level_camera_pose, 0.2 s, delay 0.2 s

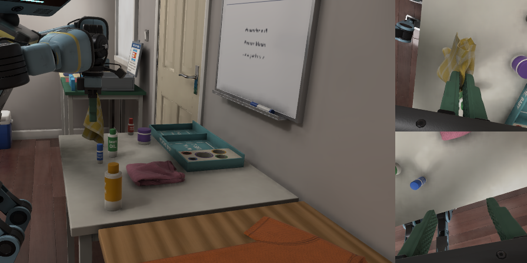R -304 267 1092, 0 100 1, 28 1 -96, 70. L -385 244 1400, 1 100 -1, 92 -1 39, 7. Base. Camera 1248, 2 26 96, 100 -7 0
R424567523500600501528501404070 L404561600501600499592499539007 B500500500

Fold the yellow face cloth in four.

L402567604501600499592500538006
